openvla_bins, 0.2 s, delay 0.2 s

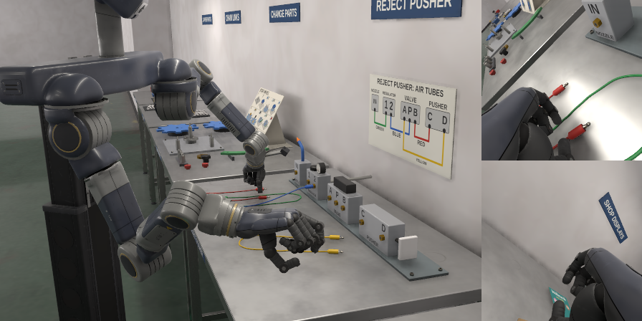R 118 173 912, 61 80 -2, 79 -60 -14, 14, tips 17 26 106, 17 67 107, 6 44 75, -10 40 66, -22 39 59. L 68 115 1928, 4 97 25, 6 25 -97, 11, tips 17 -29 106, 17 -65 107, 6 -43 74, -10 -40 66, -21 -39 59. Base. Camera 631, -4 -97 -25

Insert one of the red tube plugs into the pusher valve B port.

128 128 128 128 128 128 38 128 128 128 128 128 128 128 128 128 128 128 128 128 128 128 128 128 129 128 128 128 29 128 128 128 128 128 128 128 128 128 128 128 128 128 128 128 128 128 128
